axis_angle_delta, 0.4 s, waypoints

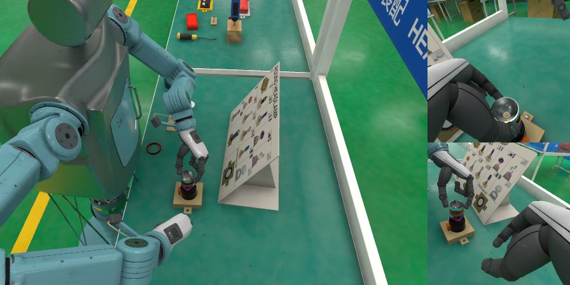R 301 -308 183, -27 40 -88, 83 56 0, 12, tips 16 28 124, 15 66 125, 6 43 74. L 325 -100 116, -24 -41 -88, -87 49 0, 26, tips 16 -18 124, 15 -73 125, 6 -45 63. Base. Camera 414 -670 904, -2 67 -75, 100 4 1

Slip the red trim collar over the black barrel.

right gripper: 1.2; thumb: 0.0 0.0 0.0; index: 0.0 0.0 0.0; middle: 0.0 0.1 0.0
left position: 0.2 0.3 0.9; gripper: 3.1; thumb: 0.0 0.4 0.0; index: 0.0 -0.6 0.0; middle: 0.0 0.2 0.9
